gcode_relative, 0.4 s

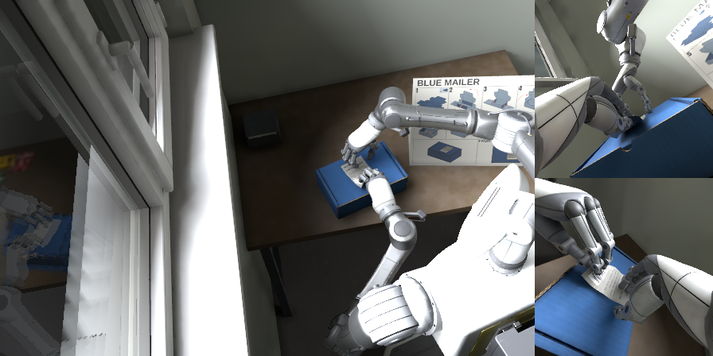R 661 -1 895, 1 0 -100, 0 100 0, 34, tips 14 26 134, 25 76 135, 6 76 135, -11 77 131. L 584 14 909, 82 1 -57, -57 0 -82, 0, tips 18 -44 134, 24 -57 134, 6 -57 136, -11 -51 131. Base. Camera -263 462 2373, 56 -9 -82, -37 -92 -15

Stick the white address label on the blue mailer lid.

T1 G91 G1 X-0.8 Y0.0 Z0.1 A0.0 B0.0 C0.0 S37.0
T1 M100 (thumb) 0.2 -1.0 0.7
T2 G91 G1 X1.2 Y-0.1 Z0.4 A-0.2 B2.0 C0.5 S0.0
T2 M100 (thumb) 3.0 7.0 3.2
T2 M100 (index) -0.1 -2.1 1.1
T2 M100 (middle) -0.4 -2.0 1.1
